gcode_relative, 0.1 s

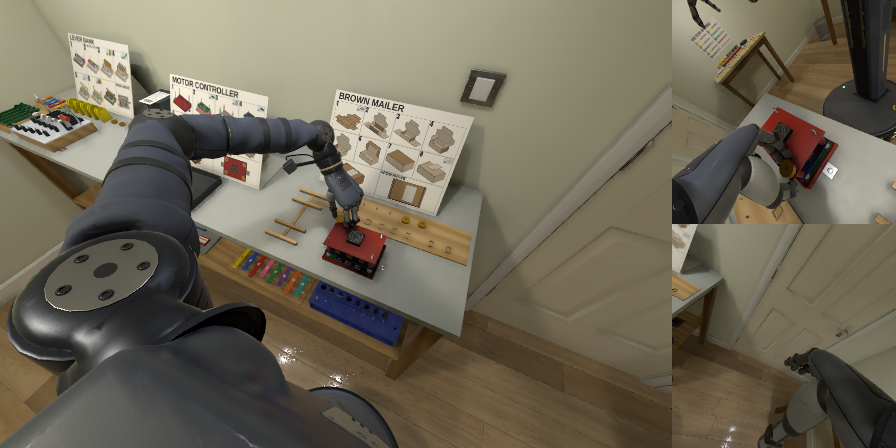R 358 -452 331, 0 0 -100, 100 0 0, 96, tips 15 -12 123, 21 106 124, 4 106 125, -13 107 122, -28 104 102. L 477 322 92, 0 3 -100, 18 98 3, 31, tips 15 -24 125, 24 -70 126, 7 -70 125, -10 -39 64, -22 -39 59. Base. Head 38 50. Camera 110 48 623, 50 40 -77, 62 -78 0

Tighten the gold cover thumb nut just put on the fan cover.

T2 G91 G1 X0.0 Y0.0 Z0.0 A0.1 B-0.2 C11.2 S30.1
